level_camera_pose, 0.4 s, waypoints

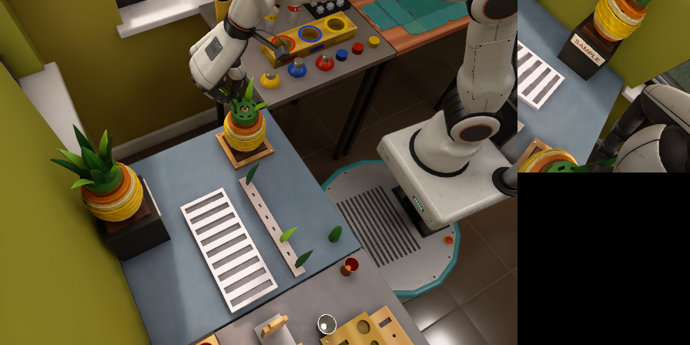R -48 734 613, 17 96 22, -87 25 -43, 0, tips 22 54 176, 24 75 178, 9 63 92, -15 60 82, -31 58 75. Base. Camera 982, 3 88 48, 100 -4 0
R488684403517596522413525457000t500500500i500500500m500500500r500500500l500500500 B500500500

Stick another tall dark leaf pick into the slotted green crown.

R489686402513595529412525458000t502510497i501491498m500501497r500501498l500501498
